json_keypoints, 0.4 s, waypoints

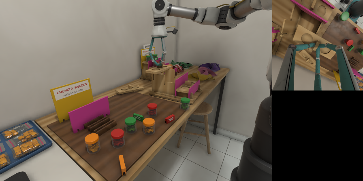R 508 -288 205, 0 -1 -100, -3 100 -1, 7, tips 0 -16 199, 5 4 197, -6 4 197. Base. Camera 73 414 370, 62 -70 -36, -76 -65 -6
{"arm": {"points": [507.1, -286.4, 325.1, 508.1, -301.3, 205.3, 507.2, -274.8, 204.9], "thumb": [0.0, -15.5, 198.9], "index": [5.5, 3.8, 197.2], "middle": [-5.5, 3.9, 197.2]}, "base": [0.0, 0.0, 0.000]}

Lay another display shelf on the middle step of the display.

{"arm": {"points": [456.2, -376.5, 313.1, 456.8, -388.9, 193.3, 455.8, -368.9, 192.9], "thumb": [0.0, 1.4, 193.8], "index": [2.3, -8.9, 193.8], "middle": [-2.3, -8.9, 193.2]}, "base": [-0.1, -0.2, 0.000]}
